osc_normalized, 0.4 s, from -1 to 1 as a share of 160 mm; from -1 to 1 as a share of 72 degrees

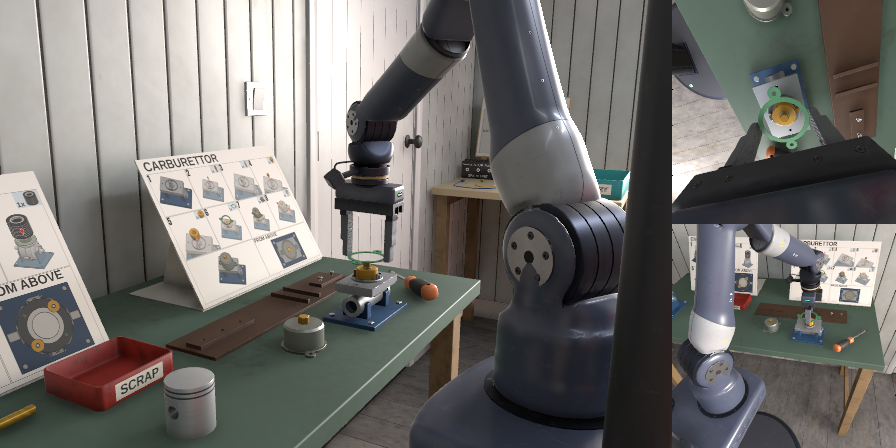R 456 -158 116, 2 -1 -100, 98 18 2, 69. Base. Camera -159 664 382, 63 -75 -21, -77 -64 0

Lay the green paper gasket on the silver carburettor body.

[-0.002, -0.002, -0.085, 0.000, 0.000, 0.000, -0.21, 0.000, 0.000, 0.000]
